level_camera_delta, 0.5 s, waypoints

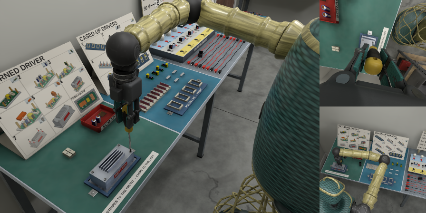R -87 515 587, 0 100 -1, 82 0 -57, 31. Base. Camera 726, 2 62 78, 100 -3 0

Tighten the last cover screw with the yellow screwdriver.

R499500500500499500496 B500500500
